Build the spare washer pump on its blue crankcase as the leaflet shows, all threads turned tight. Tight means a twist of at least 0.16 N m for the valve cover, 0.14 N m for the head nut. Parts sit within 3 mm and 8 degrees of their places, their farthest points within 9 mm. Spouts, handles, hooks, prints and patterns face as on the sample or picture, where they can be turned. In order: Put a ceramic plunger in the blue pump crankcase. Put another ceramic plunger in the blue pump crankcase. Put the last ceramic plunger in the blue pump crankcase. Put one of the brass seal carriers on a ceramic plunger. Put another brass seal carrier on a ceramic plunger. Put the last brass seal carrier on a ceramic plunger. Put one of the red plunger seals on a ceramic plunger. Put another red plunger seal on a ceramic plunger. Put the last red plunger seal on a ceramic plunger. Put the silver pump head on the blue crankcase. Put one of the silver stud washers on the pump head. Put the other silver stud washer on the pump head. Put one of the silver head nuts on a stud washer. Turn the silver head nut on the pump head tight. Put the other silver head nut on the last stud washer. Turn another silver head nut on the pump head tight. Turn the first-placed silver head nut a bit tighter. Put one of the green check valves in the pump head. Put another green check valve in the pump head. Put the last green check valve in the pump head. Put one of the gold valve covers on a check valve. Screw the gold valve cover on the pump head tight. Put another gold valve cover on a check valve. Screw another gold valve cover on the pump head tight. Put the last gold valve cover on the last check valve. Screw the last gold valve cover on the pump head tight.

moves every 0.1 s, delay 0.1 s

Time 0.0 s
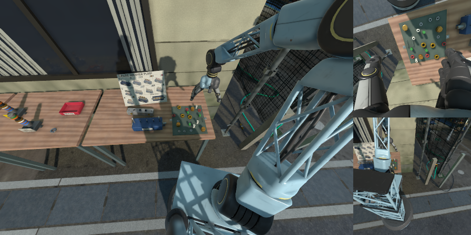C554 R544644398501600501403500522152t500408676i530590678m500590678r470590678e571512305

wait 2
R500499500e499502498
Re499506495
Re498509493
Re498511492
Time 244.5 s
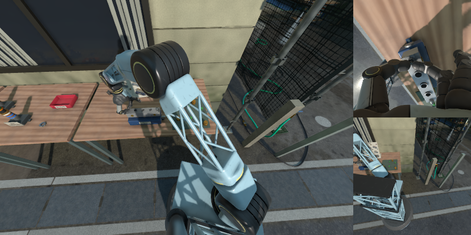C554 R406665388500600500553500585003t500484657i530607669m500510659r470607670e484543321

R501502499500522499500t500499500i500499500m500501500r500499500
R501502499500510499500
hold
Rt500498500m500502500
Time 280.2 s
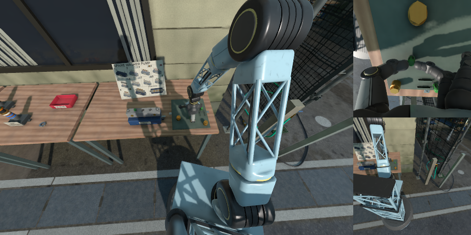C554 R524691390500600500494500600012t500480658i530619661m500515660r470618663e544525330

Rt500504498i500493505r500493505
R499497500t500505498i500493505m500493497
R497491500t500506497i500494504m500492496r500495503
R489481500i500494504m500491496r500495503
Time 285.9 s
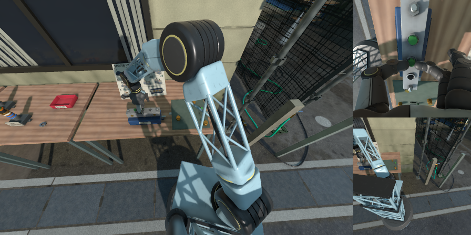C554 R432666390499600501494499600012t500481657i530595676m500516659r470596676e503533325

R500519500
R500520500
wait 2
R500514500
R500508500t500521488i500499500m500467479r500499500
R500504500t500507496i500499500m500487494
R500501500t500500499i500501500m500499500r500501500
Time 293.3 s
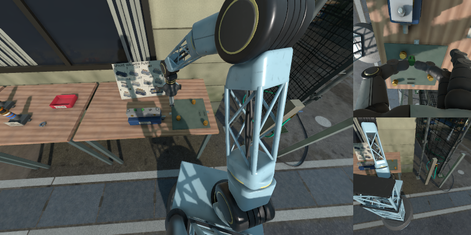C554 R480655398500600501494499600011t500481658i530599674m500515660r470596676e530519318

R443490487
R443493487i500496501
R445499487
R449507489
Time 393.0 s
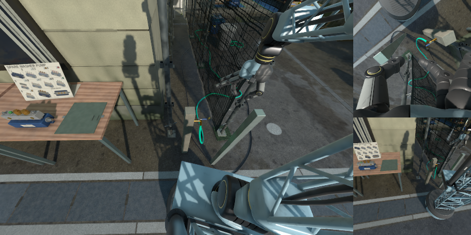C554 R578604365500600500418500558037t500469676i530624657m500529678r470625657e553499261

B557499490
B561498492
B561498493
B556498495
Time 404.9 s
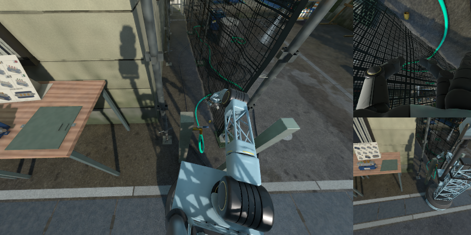C554 R605766486531586540428493569037t500469676i530624657m500529678r470625657e581625375

R500525500e500524500
R500525500e500525500
R500525500e500525500
R500523500e500523500
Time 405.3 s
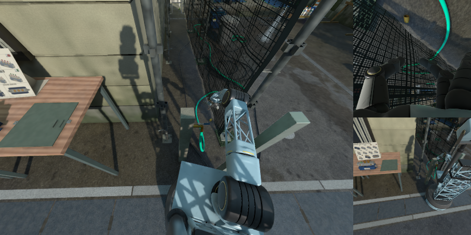C554 R605766486531586540428493569037t500469676i530624657m500529678r470625657e581627375

R500524500e500523500
R500524500e500523500
R500524500e500523500
R500521500e501521500
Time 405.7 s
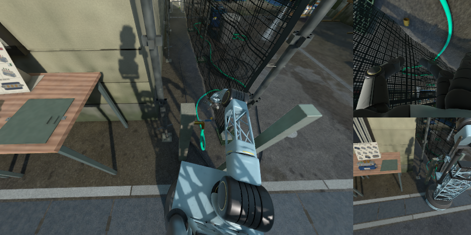C554 R605766486531586540428493569037t500469676i530624657m500529678r470625657e581626375

R500517500e501517500
R501512500
R500508500
Re500504500
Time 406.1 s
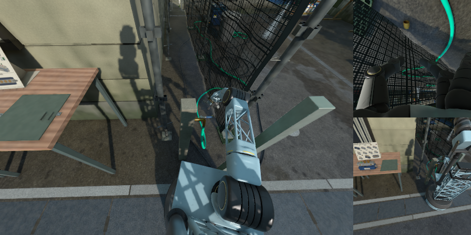C554 R605765486531586541428493569037t500469676i530624657m500529678r470625657e581625375

hold
hold
hold
hold
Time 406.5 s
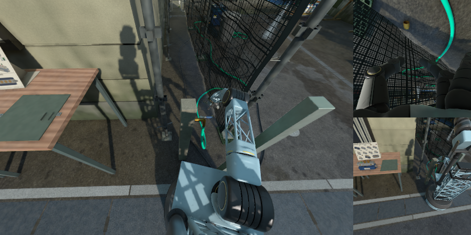C554 R605765486531586540428493569037t500469676i530624657m500529678r470625657e581626375

hold
R500504500e501503500
R500509500e501508500
R501516500e500515500
R500520500e499519500
R500526500e499525500
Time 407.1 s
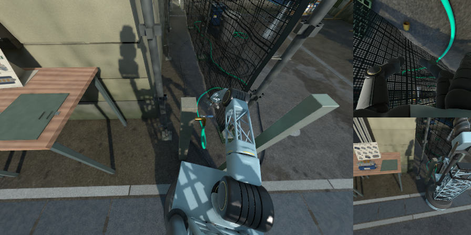C554 R605765486531586541428493569037t500469676i530624657m500529678r470625657e581626375

R500530500e499529500
R500530500e500530500
R500527500e500527500
R500524500e499524500
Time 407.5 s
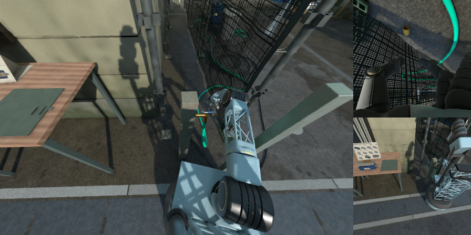C554 R605766486531586540428493569037t500469676i530624657m500529678r470625657e581628375

R500522500e500522500
R500522500e500522500
R500522500e500522500
R500525500e500525500
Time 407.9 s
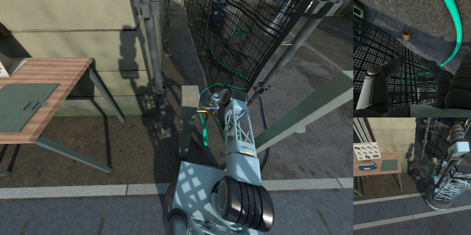C554 R605766486531586540428493569037t500469676i530624657m500529678r470625657e581628375

R500524500e500524500
R500524500e500524500
R500524500e500524500
R500525500e500525500
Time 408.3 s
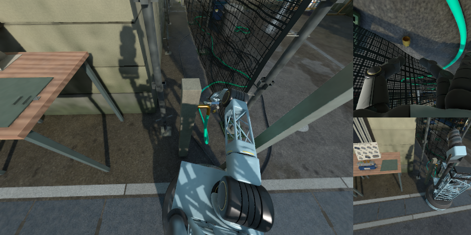C554 R605766486531586541428493569037t500469676i530624657m500529678r470625657e581628375

R500524500e500524500
R500522500e500522500
R500519500e501519500
R500513500e500513500
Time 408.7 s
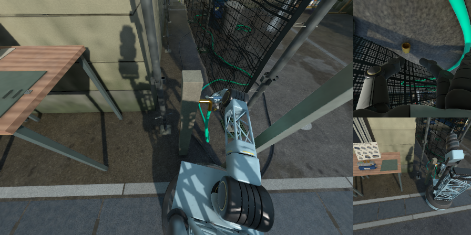C554 R605766486531586540428493569037t500469676i530624657m500529678r470625657e581627375

R500506500e500506501
R500502500e500501500
Re500502500
hold
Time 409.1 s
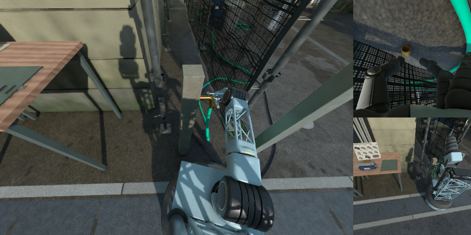C554 R605764486531586541428493569037t500469676i530624657m500529678r470625657e581625375

hold
R501501500
R504504501500499500500t500497500m500503500
R508508502t500495500m500505500
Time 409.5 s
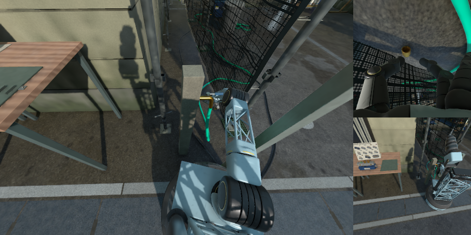C554 R606765486531586541428493569038t500468676i530624657m500529678r470625657e581626375

R512512503t500496500m500504500
R514515504501499500500
R515517504501498499500
R514517504
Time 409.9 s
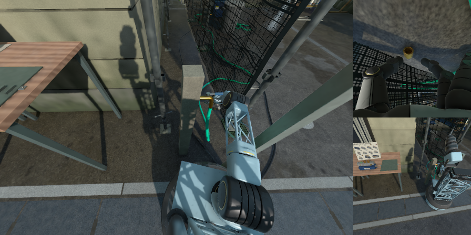C554 R611771487530586541427493568045t500465676i530624657m500533678r470625657e584634373

R511516503501499500500
R508514503501499500500
R504509502
R502506501
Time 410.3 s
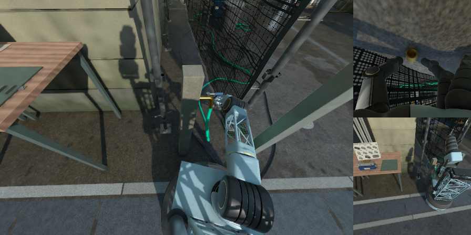C554 R615777488530586542426493567045t500465676i530624657m500533678r470625657e586642372

hold
hold
R500500500
hold
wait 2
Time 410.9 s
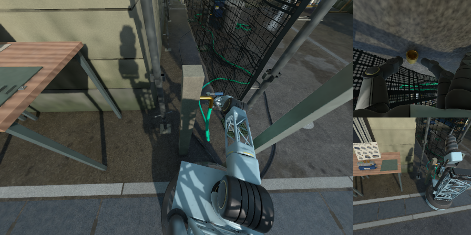C554 R615777488530585542426493567045t500465676i530624657m500533678r470625657e586643372

R501505503
R503510505500501500500
R504513504
R504510504t500502500m500498500
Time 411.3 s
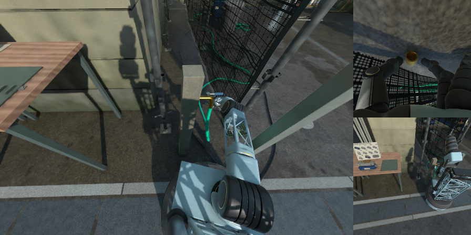C554 R615780490531585542427493568045t500465676i530624657m500533678r470625657e585649371

R504508503t500506500m500494500
R503506502
R503503501500499501500t500506500m500494500
Rt500502499m500498499
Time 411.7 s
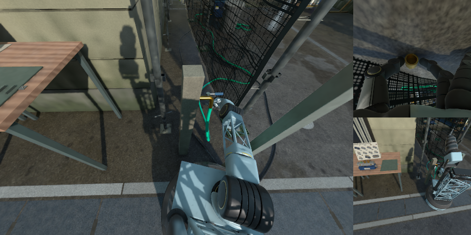C554 R616782491532585541428494569033t500470676i530624657m500527678r470625657e584654370

Rt500507498i500499501m500490497r500498501
Rt500514496i500495504m500480493r500495504
Rt500521493i500492507m500470488r500493506
Rt500521492i500492506m500470487r500492506
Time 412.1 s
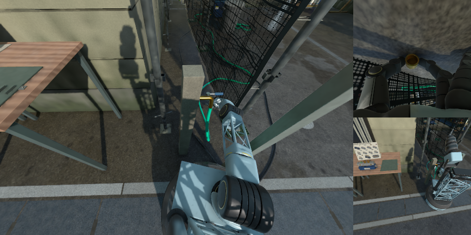C554 R616782491532585541428494569028t500473675i530620661m500524677r470620660e584654370

Ri500492506m500470487r500492506
Ri500492506r500492506
Ri500492505m500469487r500492505
Ri500492505r500492505
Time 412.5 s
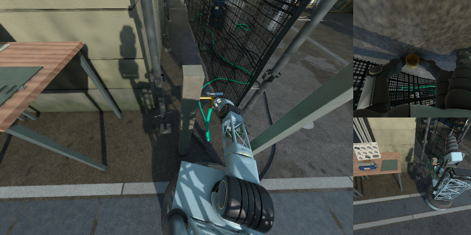C554 R616782491532585541428494569027t500474675i530608669m500524677r470609669e584654370

Ri500493504r500492505
R501498500i500492504r500492505
R500494499r500492504
R498488498i500494503
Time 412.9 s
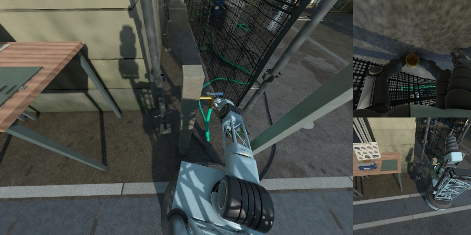C554 R616782490532585541427494569027t500474675i530601674m500524677r470600674e585653370

R496482497i500494503r500496502
R492478495r500496501
R488475493e502459506
R485473492t500518494m500472489r500498501e497458507
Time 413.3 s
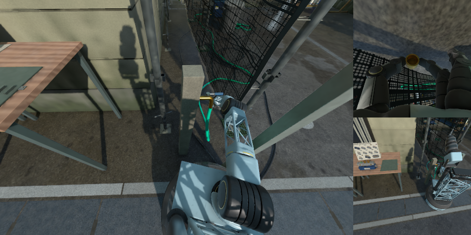C554 R612773488531585542427493568027t500474675i530595676m500524677r470594676e585639373

R484476492t500520493m500469487
R484480493
R488486494
R492491497
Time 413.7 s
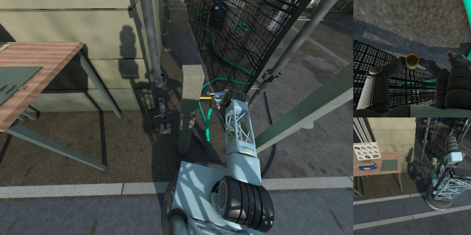C554 R607766486530585542427493568027t500474675i530595676m500524677r470595676e581626375

R497496498
hold
hold
hold
R500498500
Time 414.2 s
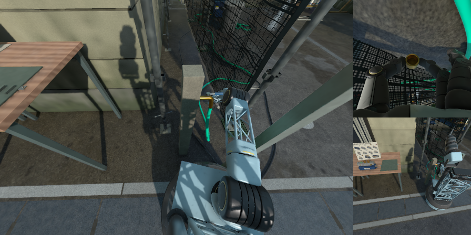C554 R606765485531586542427493568027t500474675i530595676m500524677r470595677e581624375

R500495500e500495500
R500490500e500490500
R500484500e501485500
R500479500e501480500
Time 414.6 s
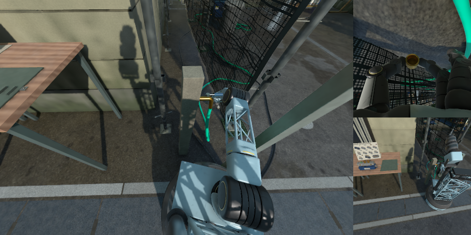C554 R606764485531586542427493568027t500474675i530595676m500524677r470595677e581623375

R500477500e501478500
R500478501e500479500
R500478500e500478500
R500476500e499477501
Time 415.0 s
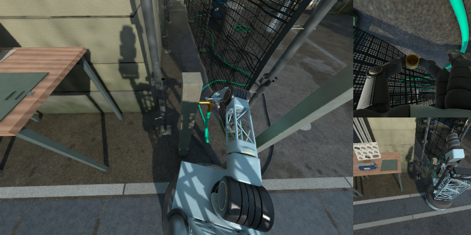C554 R606763485531586542427493568027t500474675i530595676m500524677r470594677e581623375

R500474500e499474500
R500476500e500476500
R500476500e500476500
R500474500e501475500
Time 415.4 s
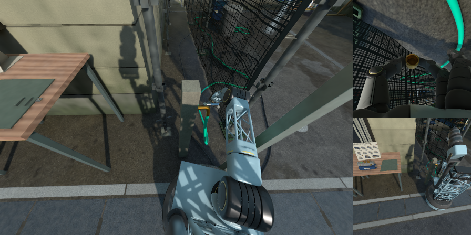C554 R606763485531586542427493568027t500474675i530595676m500524677r470594677e581623375

R500479500e500479500
R500480500e500480500
R500478500e500478500
R500475501e500476500
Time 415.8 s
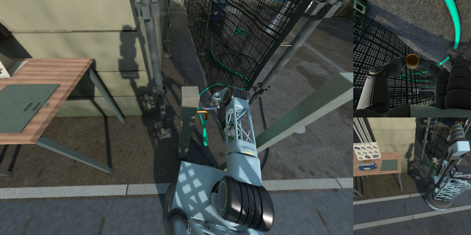C554 R606763485531586542427493568027t500474675i530595676m500524677r470594677e581623375

R500475500e500475500
R500476499e501476500
R500483500e500483500
R500484500e500484500
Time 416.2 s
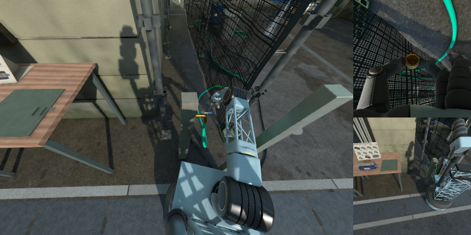C554 R606762486531586542427493568027t500474675i530595676m500524677r470594677e581622375

R500480500e500480500
R501475501e500477500
R500480499e500479500
R500480499e500479500
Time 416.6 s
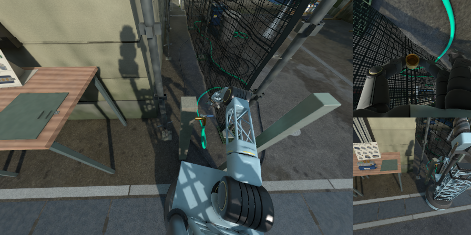C554 R606763485531586542427493568027t500474675i530595676m500524677r470594677e581624375

R500477500e499477500
R500479500e499480501
R500483500e499483501
R499489500e500489500
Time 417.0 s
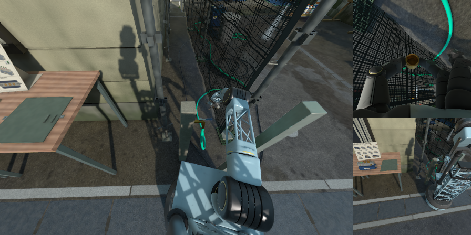C554 R606764485531586542427493568027t500474675i530595676m500524677r470594677e581624375

R500495500
hold
hold
hold
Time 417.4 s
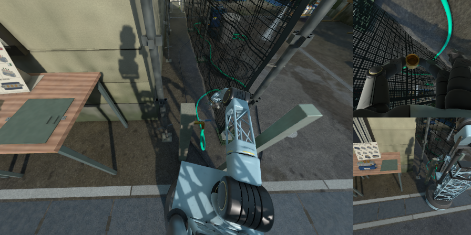C554 R606764485531586542427493568027t500474675i530595676m500524677r470594677e581624375

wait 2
R500497500e500497500
R500493500e500493500
R500487500e500487500
R500482500e500482500
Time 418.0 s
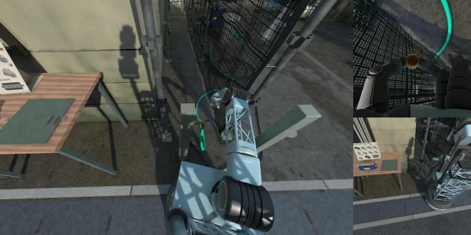C554 R606764485531586542427493568027t500474675i530595676m500524677r470594677e581624375

R500478500e500478500
R500474500e500474500
R500471500e500471500
R500471500e500472500
